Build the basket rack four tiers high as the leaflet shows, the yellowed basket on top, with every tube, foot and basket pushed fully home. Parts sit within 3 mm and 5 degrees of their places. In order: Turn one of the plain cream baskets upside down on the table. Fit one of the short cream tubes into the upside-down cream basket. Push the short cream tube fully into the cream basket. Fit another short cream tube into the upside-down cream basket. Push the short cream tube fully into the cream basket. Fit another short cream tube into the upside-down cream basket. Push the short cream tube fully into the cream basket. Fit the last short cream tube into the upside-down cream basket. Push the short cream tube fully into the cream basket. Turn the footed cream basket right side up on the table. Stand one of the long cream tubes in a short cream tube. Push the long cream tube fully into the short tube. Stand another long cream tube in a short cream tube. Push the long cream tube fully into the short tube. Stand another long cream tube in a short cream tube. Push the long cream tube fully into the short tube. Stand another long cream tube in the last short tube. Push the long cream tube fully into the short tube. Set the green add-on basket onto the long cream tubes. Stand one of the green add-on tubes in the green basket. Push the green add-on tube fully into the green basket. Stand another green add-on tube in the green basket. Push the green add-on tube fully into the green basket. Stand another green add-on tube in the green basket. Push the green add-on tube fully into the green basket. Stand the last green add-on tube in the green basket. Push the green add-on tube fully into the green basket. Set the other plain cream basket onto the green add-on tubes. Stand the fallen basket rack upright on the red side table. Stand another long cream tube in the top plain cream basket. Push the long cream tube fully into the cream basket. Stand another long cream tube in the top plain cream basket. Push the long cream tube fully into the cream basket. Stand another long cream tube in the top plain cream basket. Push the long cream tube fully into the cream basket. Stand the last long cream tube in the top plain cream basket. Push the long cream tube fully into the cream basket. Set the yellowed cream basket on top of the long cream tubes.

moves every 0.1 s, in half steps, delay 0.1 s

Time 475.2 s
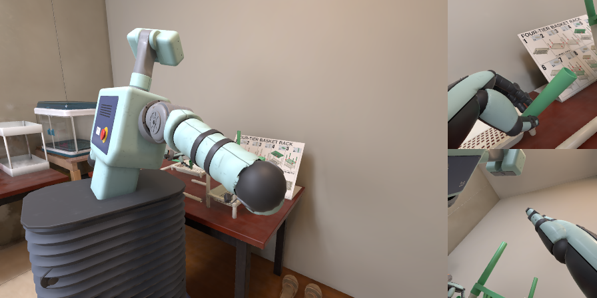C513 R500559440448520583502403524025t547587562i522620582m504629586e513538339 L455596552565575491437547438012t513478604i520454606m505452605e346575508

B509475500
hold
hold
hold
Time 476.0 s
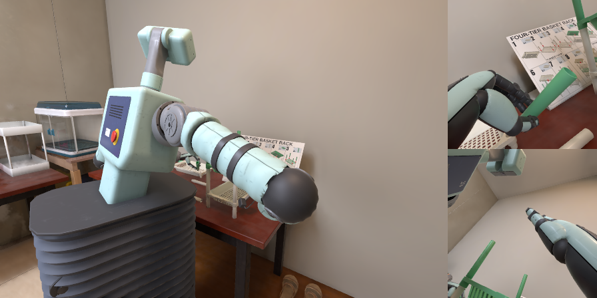C513 R509560435448520583502403524025t547587562i522620582m504629586e523538334 L464596546565576490437546438012t513478604i520454606m505452605e355575503

hold
R505492515498496495500 L519496506492502499500
R515486532494490489500 L548494509483502499500
R526482552490484483500 L575494513474504500500
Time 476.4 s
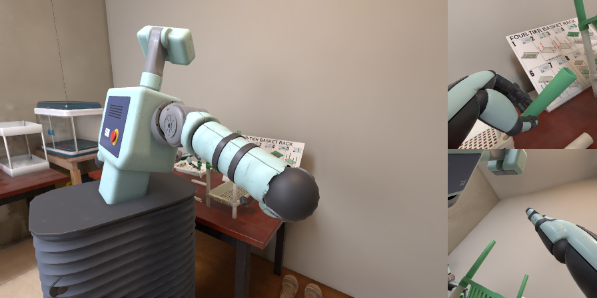C513 R510559438446522581499403525025t547587562i522620582m504629586e524538335 L467595547565575486437544436012t513478604i520454606m505452605e357575504

R532478565487480479500 L592492514468506500500
R534476570486480477500 L599488511465508501500
R531474571487480475500 L602486505465510501500
R531472571486480477500 L600482498464512503500e603494555
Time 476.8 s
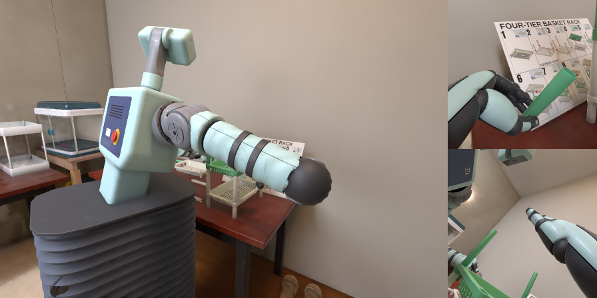C513 R516555452439538570479408533025t547587562i522620582m504629586e535537346 L488594549564569465433527431012t513478604i520454606m505452605e374579517

R532474569486480477500 L600478494466512503500
R531474571487480475500 L600474487468514504500
R531474571487480475500 L598470482467516506500
R531472571487480475500 L594466476466516508500
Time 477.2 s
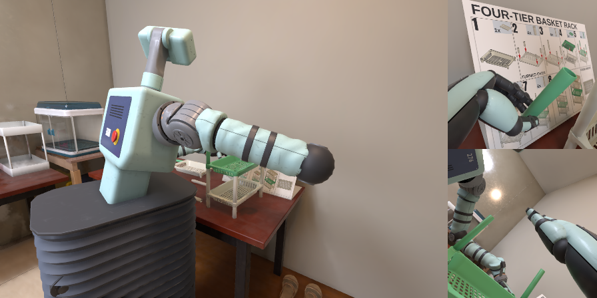C513 R524551468437556554457417536025t547587562i522620582m504629586e545533365 L510590547557558442425507434012t513478604i520454606m505452605e397576528

R531474571487480475500 L592462471468516509500
R529474571486480477500 L588456465472518510500
R529474572487480475500 L584452459473520513500
R530476573487480475500 L578448452475520513500
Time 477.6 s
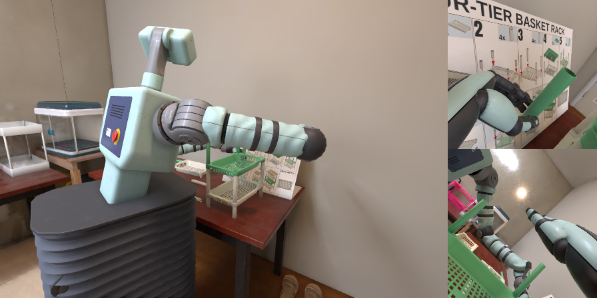C513 R531546483441571538438430535025t547587562i522620582m504629586e551527388 L530581539543546422417486446012t513478604i520454606m505452605e420568534

R529476571487480475500 L572442447477520514500
R526476567487480475500 L562438444478522517500
R523478564488482478500 L554434438480522518500
R517484548490486483500 L541432432483520519500
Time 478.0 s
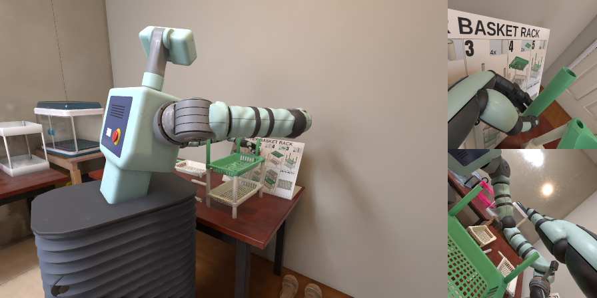C513 R538542499450584521421446530025t547587562i522620582m504629586e548517416 L545569527524534409412467465012t513478604i520454606m505452605e442555533

R507486529494492489500 L531432431487518521500
R500490511499496493500 L519438432490516520500
R494496498 L509448437491514516500
L502470449495512511500
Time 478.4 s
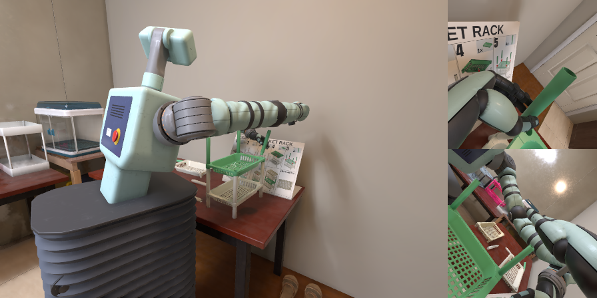C513 R541540505455588514416453527025t547587562i522620582m504629586e538511436 L551556513506526404414452481012t513478604i520454606m505452605e456542528

L497492464499508508500
L495504481
L495506491499502502500
L495504496
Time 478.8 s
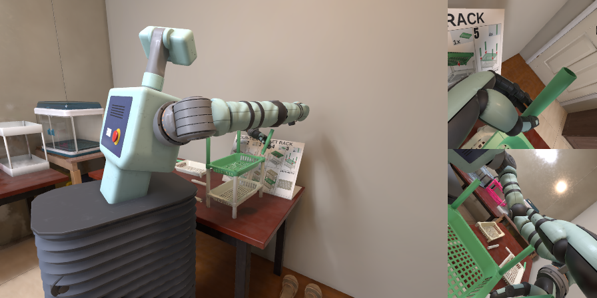C513 R541540505455588515416453527025t547587562i522620582m504629586e538511436 L551555506500525403416447486012t513478604i520454606m505452605e459539526

hold
hold
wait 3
L494494498
hold
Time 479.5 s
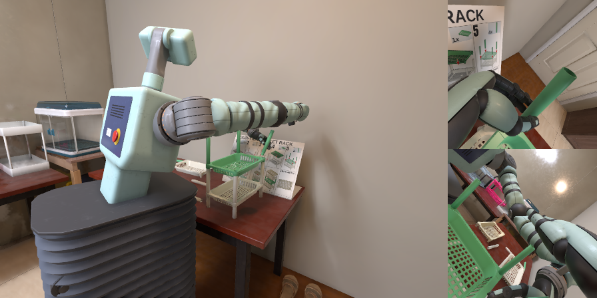C513 R541540505455588515416453527025t547587562i522620582m504629586e538511436 L551555506500524403417447487012t513478604i520454606m505452605e460539525

hold
hold
L497504497504500500500
L500510496507502499500
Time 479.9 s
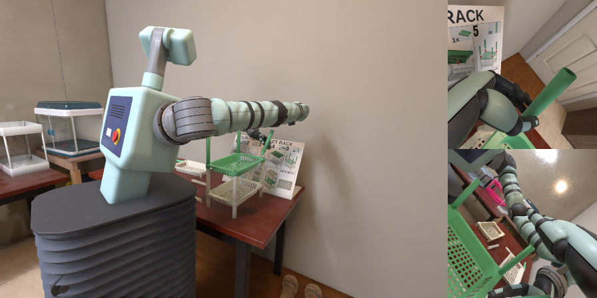C513 R541540505455588515416453527025t547587562i522620582m504629586e538511436 L551555506500525403417447487012t513478604i520454606m505452605e460539525

L500510496504502500500
L499508497
L498504499t500485496m500507496
R493498495 L500498500
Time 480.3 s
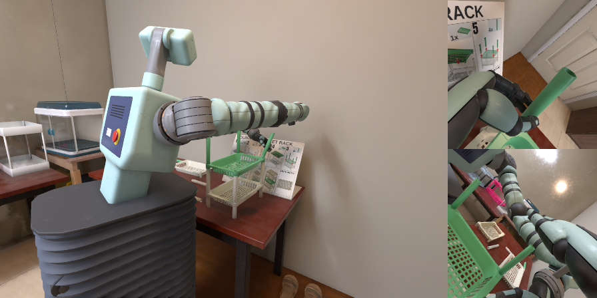C513 R541540505455588515416453527025t547587562i522620582m504629586e538511436 L552558506499527404416447486012t513478604i520454606m505452605e461539524

R493504495 L503498499
R494510493 L501498498501500498500
R494514493 L494494498503500486500
R492516494 L486492497505500472500
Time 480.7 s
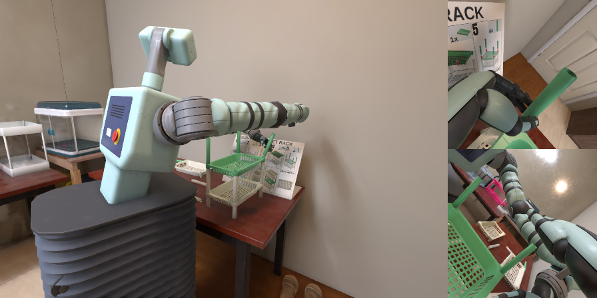C513 R541542504455588515416453527025t547587562i522620582m504629586e538512436 L553559506499528404415449486012t512478604i520454605m506452604e462538523

R492520494 L482494497505500467500
R492520492 L480494496505500467500i498508497m500505498
R492518492500502500500 L482496497504500469500
R494516493 L484498498503500473500
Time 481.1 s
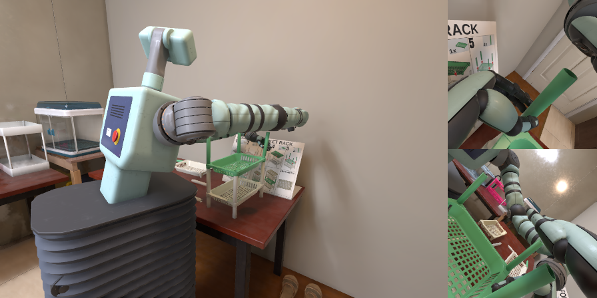C513 R541547504455588515416453527025t547587562i522620582m504629586e539514435 L550558505506532405406471484012t512478604i520454606m506452605e454548526

R494512493 L488498497501500481500
R493508495 L493500497
L495500496501500498500
hold
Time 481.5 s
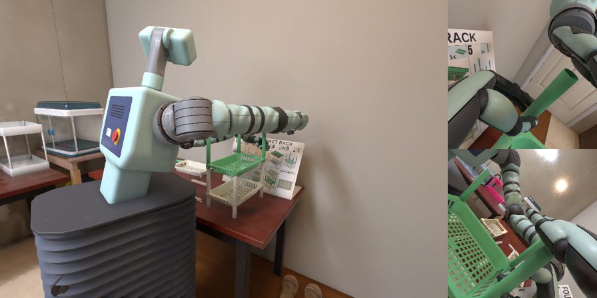C513 R541550504455588515416453528025t547587562i522620582m504629586e539516434 L548559505510532406403482483012t512478604i520454606m506452605e450554526

L498498499t502485496
hold
hold
hold
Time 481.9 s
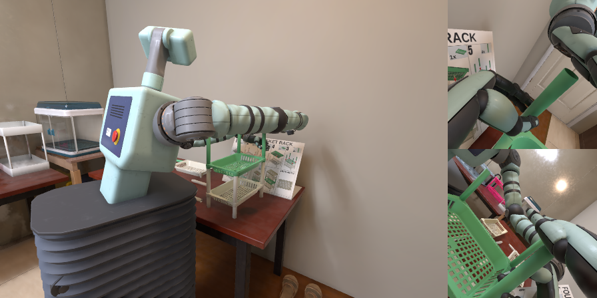C513 R541550504455588515416453528025t547587562i522620582m504629586e539516435 L549559505510532406403482483012t513478604i520454606m506452605e450554526

R496502494
R499508493 L499498497499500502500
R499510493
R496510494 L498498499499500502500
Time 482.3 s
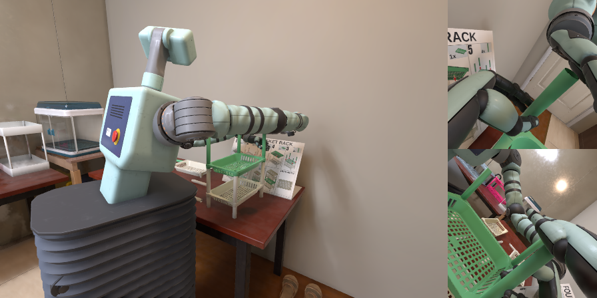C513 R541552504455588515416453528025t547587562i522620582m504629586e538517435 L549559505510532406403481483012t513478604i520454606m506452605e450554526

R495510496500500500500 L500498500
R497510497 L500502500
R497516497499500502500 L500504500
R497520497e456524549 L500508500
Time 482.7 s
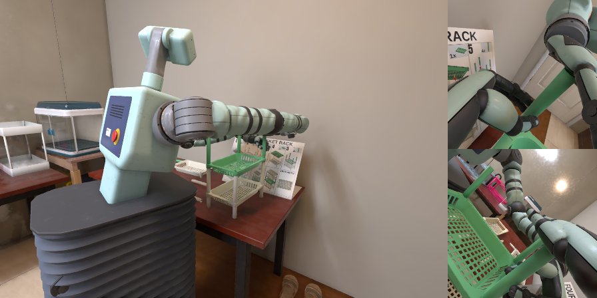C513 R542554504455588515417452528025t547587562i522620582m504629586e537518437 L549559505510532406403481483012t513478604i521454606m506452605e451553526

R494522498e473520530 L502510501
R493518497502500501500e498514504 L502508501
R493512495502500501500e505510493 L503504499
Re502510496 L501504498
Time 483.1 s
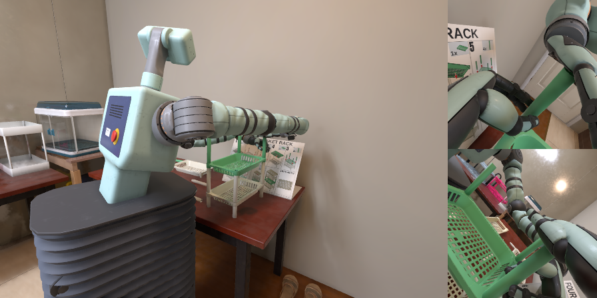C513 R542556504455588516417452528025t547587562i522620582m504629586e532520443 L549561506510532406403481483012t513478604i521454606m506452605e451553525

L502504501
hold
hold
hold
R504492491500500500500e519494480
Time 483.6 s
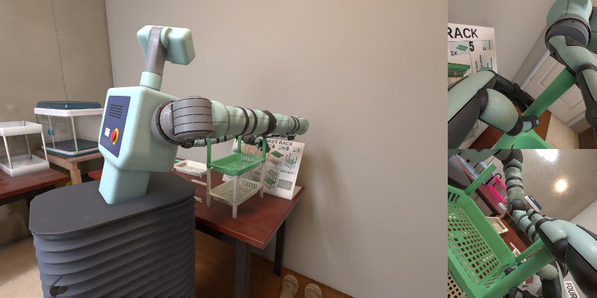C513 R542556504455588516417452528025t547587562i522620582m504629586e532520443 L549561506510532406403481484012t514478604i521454606m506452605e452553525

R511470483502498496500
R517440470505496493500
R522416457506494492500
R520414446503496493500 Lt499484495m499504498
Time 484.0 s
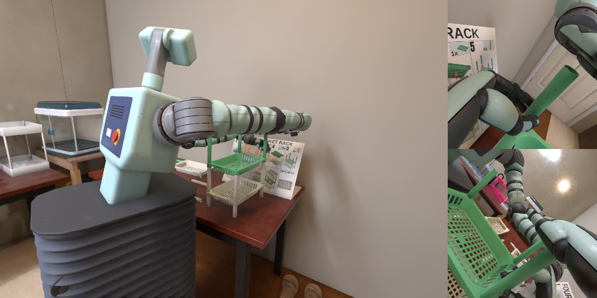C513 R546547500459590516414456525025t547587562i522620582m504629586e541512432 L550561506510532406403481483012t515478604i521454606m506453604e452553525

R517422438503496493500
R513436425
R507450416498498499500 L498500499
R497468408496500505500 L496484498501502503500
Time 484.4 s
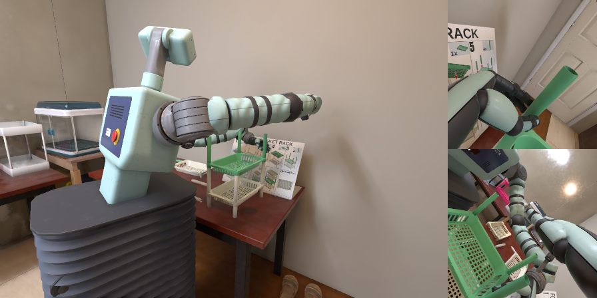C513 R550533488463591517411459522025t547587562i522620582m504629586e547504419 L550561506510532406403481483012t514478604i521454606m506453604e452553525

R490484405496504509500 L494464500498502504500
R480502407495504511500 L489438506495504507500
R474512416497504514500 L481420514493508512500
R478514439497504512500 L477416519493508517500
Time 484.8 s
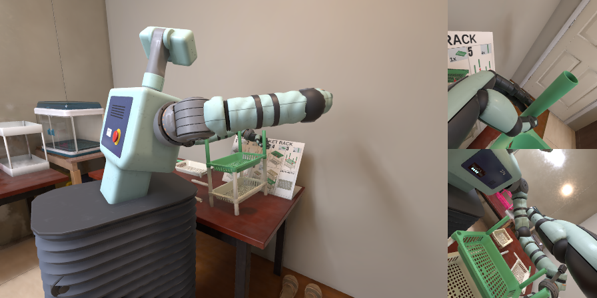C513 R549530468459590516414456525025t547587562i522620582m504629586e552502395 L549554506507531405404477486012t511477604i520454606m506451605e452550528

R483512463497502507500 L474416522493506521500t506485496i498507497m499509496
R490508483 L474416522496504524500
R495502496499500502500 L474416522498500525500
L475420520500494526500t511485496i499505498m498511495
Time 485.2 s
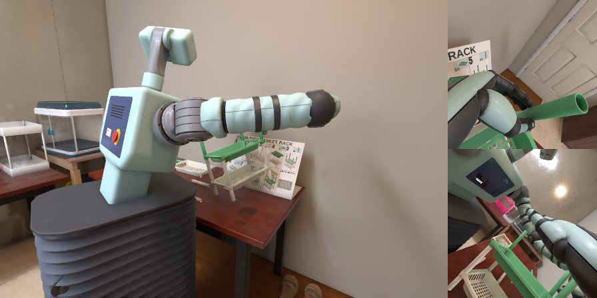C513 R546532459455588516417452528025t547587562i522620582m504629586e551504384 L544536511498527404408463491012t507477603i520456605m507448606e453538534

L475426518501492524500
L480442511501494518500
L486464507501496513500
L492482503
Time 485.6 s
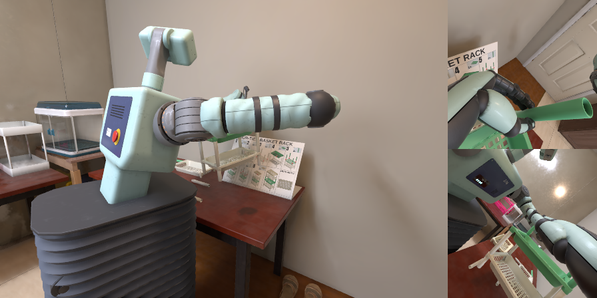C513 R546532459454587516417452528025t547587562i522620582m504629586e551504384 L539521514499527404416448486012t507477604i520457605m507449606e452526539

Lt511484496m498512495
hold
hold
hold
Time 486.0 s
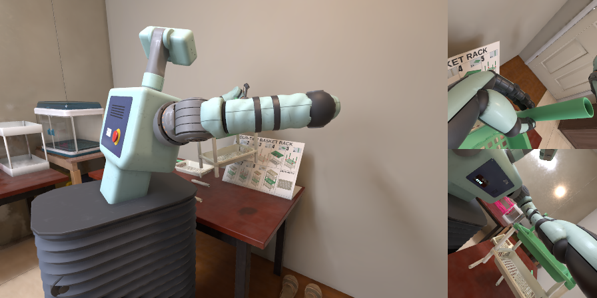C513 R546533459454587516417452528025t547587562i522620582m504629586e551504384 L539519515499527404417446486012t507477604i520457605m506449606e452524539

hold
hold
Lt512484496m498512494 B500499500
B501498500
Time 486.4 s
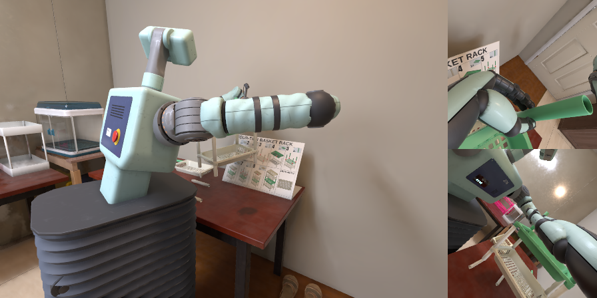C513 R546533459454587516417452528025t547587562i522620582m504629586e551504384 L539519515499527404417446486012t508478604i520457605m506449606e452524539

L496496498501498503500 B501496500
B501495500
L497496497499500502500 B502494500
L496496498 B502493500
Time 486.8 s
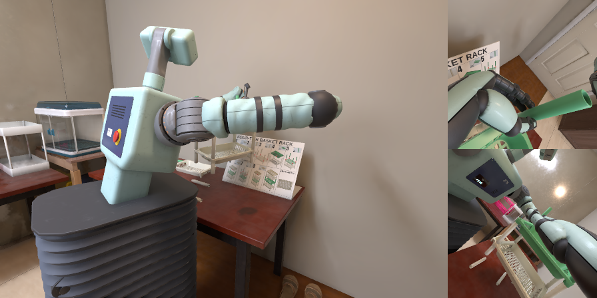C513 R547533458454587516417452528025t547587562i522620582m504629586e553504383 L540519514499528404418445485012t509478604i520457605m505449606e453524538

B502492500
B502491500
B503491500
B503491500
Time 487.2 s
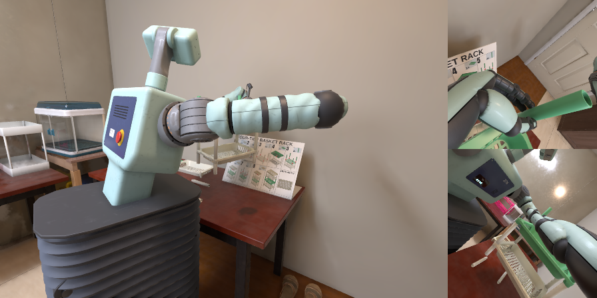C513 R550533456454588516417452528025t547587562i522620582m504629586e556504381 L543519512499527404417446485012t509478604i520457605m505449606e456524536

B503490500
Lt511484495m500512493 B503490500
B502490500
B502491500
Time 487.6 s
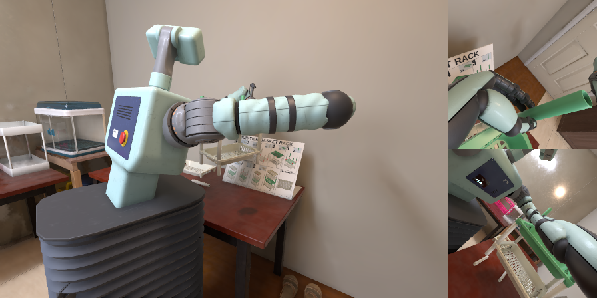C513 R554533453454587516417452528025t547587562i522620582m504629586e559504379 L547519510499527404417445485012t509478604i520457605m505449606e460524534

B502492500
B502493500
B502493500
B502494500
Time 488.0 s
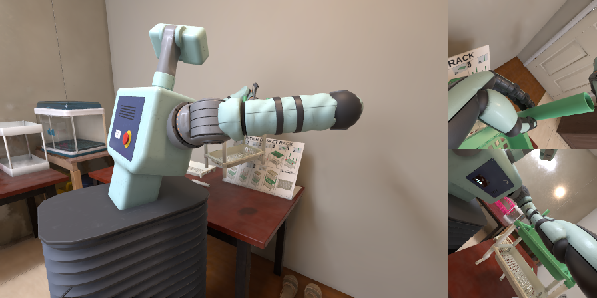C513 R557533451454587516417452528025t547587562i522620582m504629586e562504376 L550519507499527404417445485012t509478604i520457605m507449605e463524531

B501496500
B501498500
hold
B500498500
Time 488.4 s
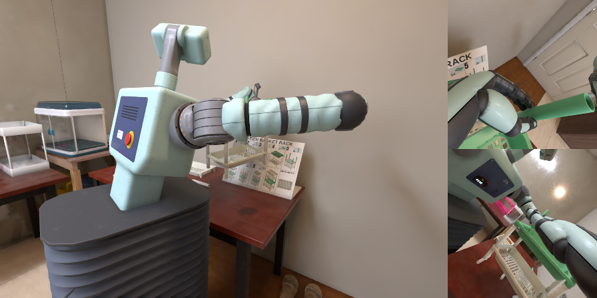C513 R558533450454587516417451528025t547587562i522620582m504629586e564504375 L551519506499527404418445485012t509478604i520457605m507449605e465524530

B501496500
B501496500
hold
hold
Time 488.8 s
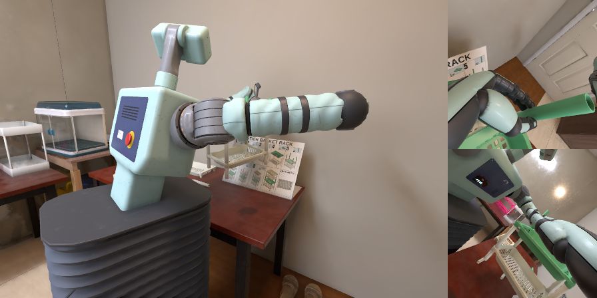C513 R560533449454587516417451528025t547587562i522620582m504629586e565504374 L553519505499527404418445485012t509478604i520457605m507449605e466524529

hold
hold
hold
hold
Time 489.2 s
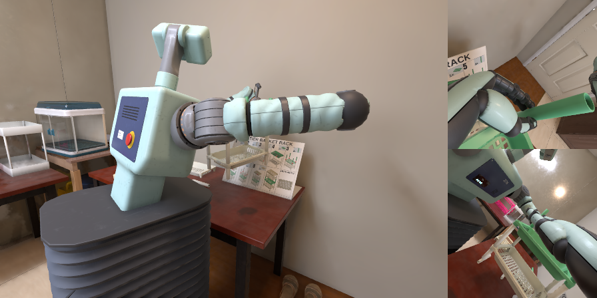C513 R559533449454588516417452528025t547587562i522620582m504629586e565504374 L552519505499527404417445485012t509478604i520457605m507449605e466524529

R491500516500500504500 L496518498
R484502539499500508500 L496542498
R478506563498500510500 L497570501
R473510580497500512500 L497588501
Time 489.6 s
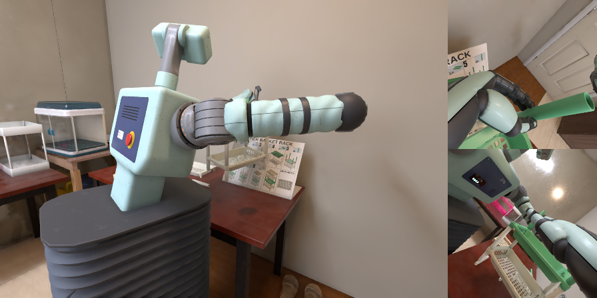C513 R558533453451586515419449528025t547587562i522620582m504629586e566505378 L552524505499527404418445485012t509478604i520457605m507449605e465528529

R471510585498500510500 L497594501
R469510585498502506500 L497592501501502503500
R469510585 L496578498
R469508585 L497560497
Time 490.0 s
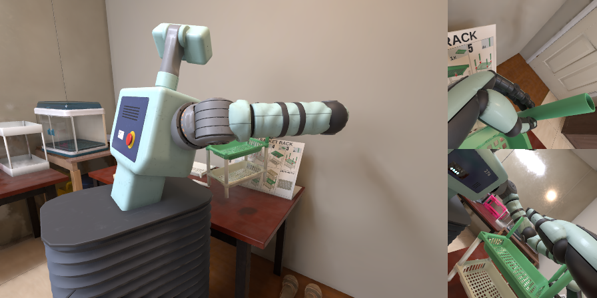C513 R552536471445582513423444529025t547587562i522620582m504629586e565510395 L553545506498527404418445486012t509478604i520457605m507449605e463539527

R467508584500502494500 L497538497
R467508584500502489500 L496522498
R469508580503500486500
R471506575506500485500
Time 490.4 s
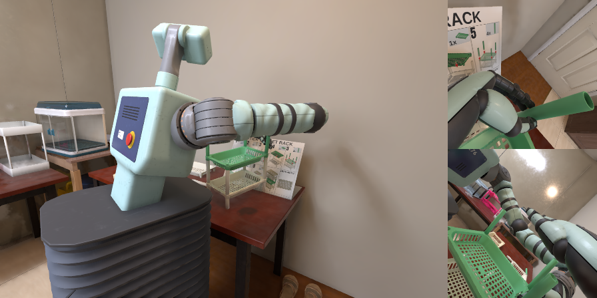C513 R546539490447584512421446530025t547587562i522620582m504629586e559512414 L553555505498527404418445486012t510478604i520457605m507449605e462543525

R477504555505500487500
R484502533504500491500
R491498511 L499496497
R496496500
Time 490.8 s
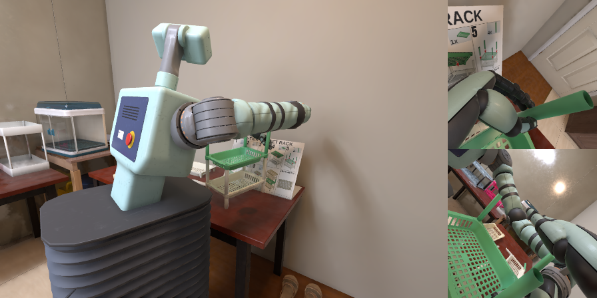C513 R542541503454588514417452527025t547587562i522620582m504629586e550511428 L552555506498527404418445486012t510478604i520457605m507449605e462543525

hold
hold
hold
hold
R494498493
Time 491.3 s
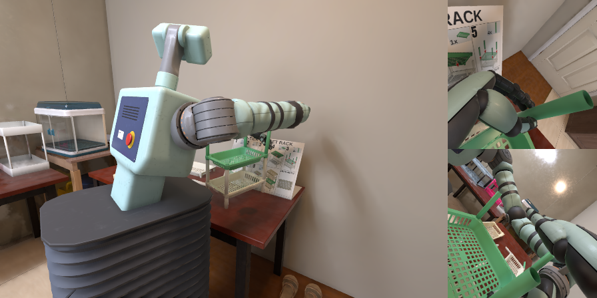C513 R542540504455588515416453527025t547587562i522620582m504629586e550511429 L553555506498527404418445486012t510478604i520457605m507449605e462543525

R493498491
hold
hold
hold
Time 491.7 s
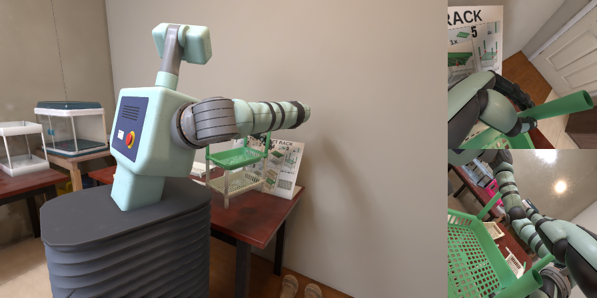C513 R542541504455588515416453527025t547587562i522620582m504629586e551511428 L553555506498528404418445486012t510478604i520457605m507449605e462543525

L493498495499492502500
L489498491497484501500
L485498489496480500500
L483500489494478500500
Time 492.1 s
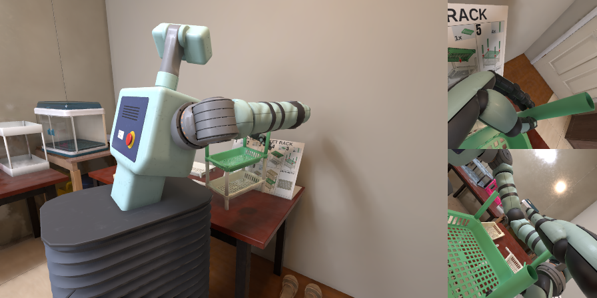C513 R542541504455588515416453527025t547587562i522620582m504629586e551511428 L551556504508526404419445478013t510478604i520457605m507449605e457548527

L481500488494478500500t511484496m498511495
L484500487493478501500
L488502488495482502500
L492502492497490501500
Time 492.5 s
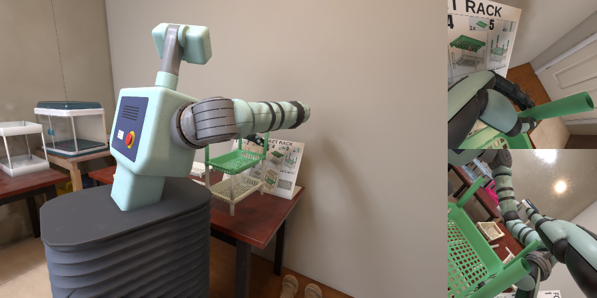C513 R542541504455588515416453527025t547587562i522620582m504629586e551511428 L549556502523522405423444469013t510478604i520457605m506449605e449553528

L495504496
L497506497497500501500
L499506497
L498506499
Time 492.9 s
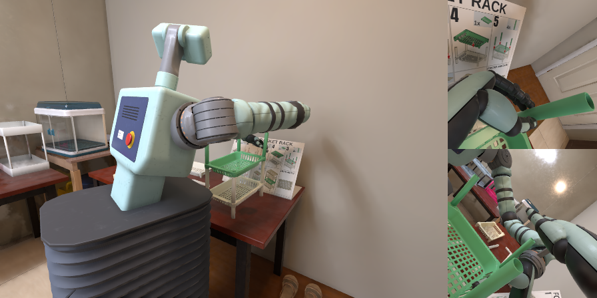C513 R542541504455588515416453527025t547587562i522620582m504629586e551511428 L548558502525521406424444467013t510478604i520457605m506449605e447556528

L498504499
L499504497
L499504497
hold
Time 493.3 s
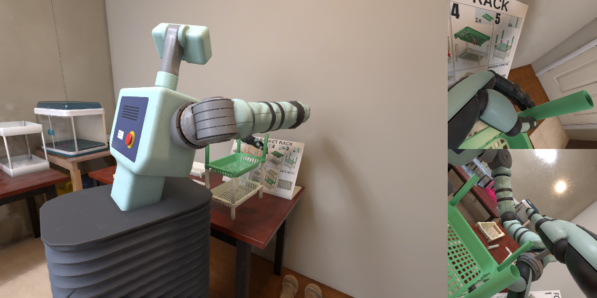C513 R542541504455588515416453527025t547587562i522620582m504629586e551511428 L548560502525520405424444467012t510478604i520457605m506449605e447557528

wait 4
L499498497
hold
hold
L499496497500500500500t508488497i499503499m499509496
Lt503496500i500501500m499503499
Lt500501500i500499500m500499500
Lt500501500i500499500m500498500
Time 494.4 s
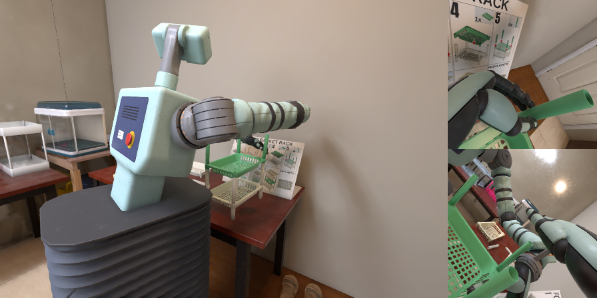C513 R542541504455588515416453527025t547587562i522620582m504629586e551511428 L549560502525520405423445467014t510479605i521456605m506449605e447557527

Lt501501500i500498500m500497500
Lt501502500i500497500m500497500
Lt501505500i500493500m500494500
Lt502511500i500485500m500490500
Lt502510500i500482500m500488500
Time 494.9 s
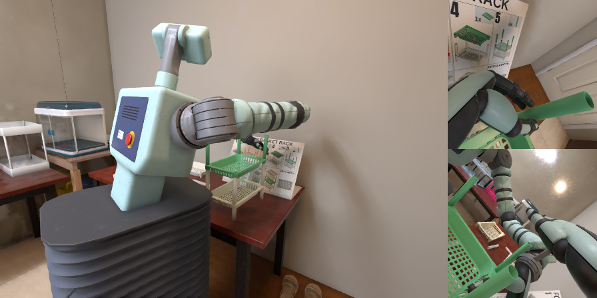C513 R542541504455588515416453527025t547587562i522620582m504629586e551511428 L549560502525520405424444468021t510482604i521452605m506445605e447557527

Lt502505500i500486500m499492500
Lt501499500
hold
hold
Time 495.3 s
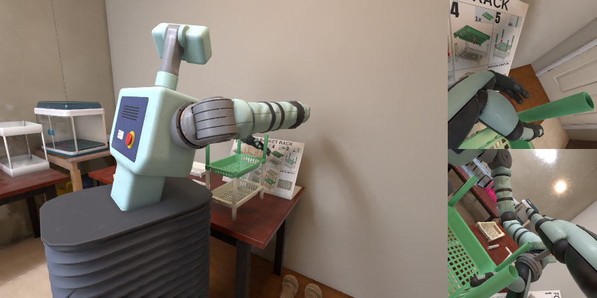C513 R542541504455588515416453527025t547587562i522620582m504629586e551511428 L549560502525520405424444468043t512489605i521434605m505434605e447557527

Li499499500
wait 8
L498498499
R494504493500502500500 L500496506502504501500
R493514491500504500500 L500492515502510501500
R492520488500506500500 L500488522500514500500
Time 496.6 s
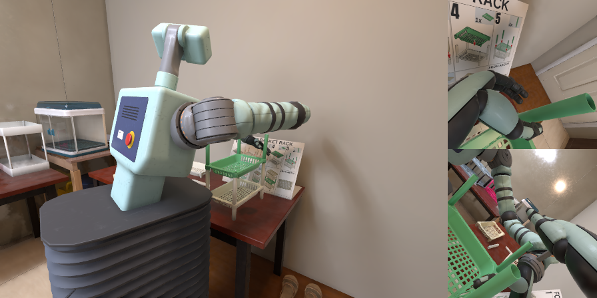C513 R541542503455588515417453529025t547587562i522620582m504629586e552512426 L549560504522521405423444470042t512488605i520433605m505434605e448555528

R490524487500506500500 L499488523500516500500
R490526487500506500500 L500486526501516498500
R492526488500506500500 L501488524501516498500
R493518491500506500500 L499490517500512500500
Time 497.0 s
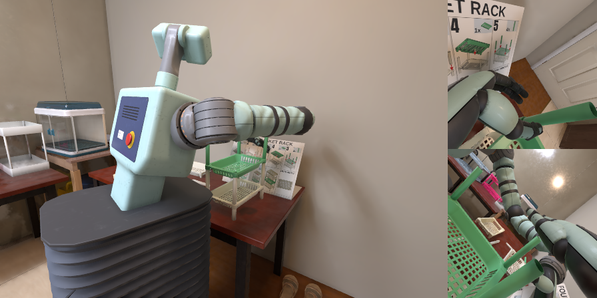C513 R540548502456588517418453532025t547587562i522620582m504629586e555515421 L549558509511521403419445479042t512488605i520433605m505434605e452551528

R494510493500504500500 L498492510500508500500
R495502496 L498494506
hold
R497498497
